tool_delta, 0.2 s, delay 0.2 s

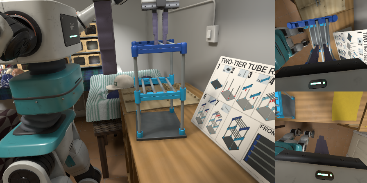R -54 64 338, 0 100 -1, 6 -1 -100, 0. L 82 60 733, -1 100 -1, 100 1 2, 19. Base. Camera 406, -2 32 95, 100 6 0

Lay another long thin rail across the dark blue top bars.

R500500500500500500501 L513499460500500500496
